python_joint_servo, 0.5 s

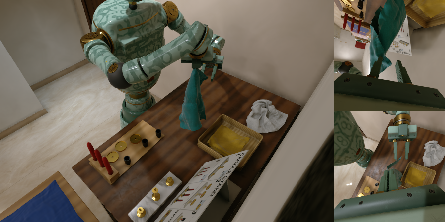R joints 101 20 -62 72 164 -133 165, 494 -55 418, -30 44 -85, 80 59 3, 2. L joints 43 32 -30 120 89 -65 5, 498 40 309, 39 -86 -32, 91 42 -1, 37. Torso joints 313. Base. Camera 897 -651 897, -48 50 -72, 74 67 -2
right.servo_j([1.763, 0.354, -1.085, 1.255, 2.870, -2.329, 2.885])
right.gripper.move(0.002)
left.servo_j([0.745, 0.565, -0.532, 2.094, 1.554, -1.142, 0.079])
left.gripper.move(0.037)
torso.move(0.313)
base.move(0.000, 0.000, 0.000)

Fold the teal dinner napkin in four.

right.gripper.move(0.003)
left.servo_j([0.743, 0.566, -0.531, 2.098, 1.551, -1.140, 0.077])
left.gripper.move(0.018)
